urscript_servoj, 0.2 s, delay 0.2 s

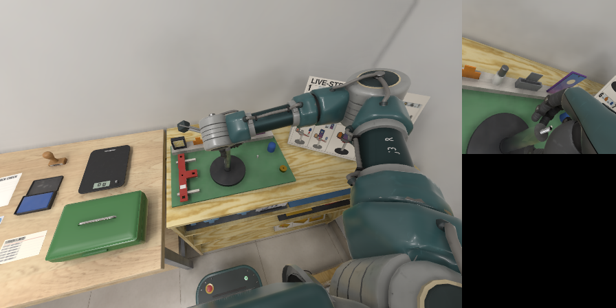R joints 92 36 -106 120 50 -94 118, 500 -89 153, 1 0 -100, 85 -52 1, 34, tips 14 22 125, 24 72 126, 6 71 125, -10 41 64, -21 39 58. Torso joints 803. Base. Head -13 53. Camera 127 -19 636, 58 -13 -80, -22 -97 0
servoj([1.5991, 0.6370, -1.8492, 2.0881, 0.8736, -1.6331, 2.0622])
rq_move(165)
set_thumb([0.014, 0.022, 0.125])
set_index([0.024, 0.072, 0.126])
set_middle([0.006, 0.071, 0.125])
set_ring([-0.010, 0.041, 0.064])
set_little([-0.021, 0.039, 0.058])
set_torso([0.803])
set_base([0.000, 0.000, 0.0000])
set_head([-0.2262, 0.9259])

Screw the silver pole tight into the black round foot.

servoj([1.6914, 0.8851, -1.9590, 2.1504, 0.8275, -0.9930, 1.2548])
rq_move(164)
set_middle([0.006, 0.072, 0.125])
set_ring([-0.010, 0.041, 0.065])
set_little([-0.021, 0.039, 0.059])
set_torso([0.801])
set_base([0.000, 0.000, -0.0001])
set_head([-0.2250, 0.9262])
